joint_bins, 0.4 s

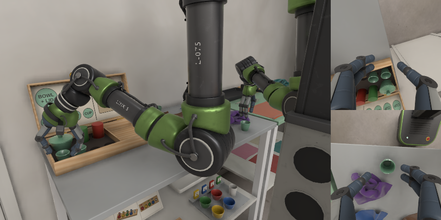R joints 27 -20 129 -32 -84 -129, 307 -402 946, 0 0 -100, -15 99 0, 65, tips 0 -41 145, 12 40 147, -12 40 147. L joints 21 -11 125 -31 -73 -130, 426 411 980, 21 10 -97, 33 93 17, 50, tips 0 34 145, 12 -32 147, -12 -33 147. Torso joints 718. Base. Camera -204 505 1290, 75 -58 -32, -62 -79 -1

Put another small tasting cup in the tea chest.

127 127 128 128 130 130 133 128 128 128 128 128 128 128 128 128 132 124 132 125 128 135 100 128 128 128 128 128 128 128 128 128 128 128 128 128
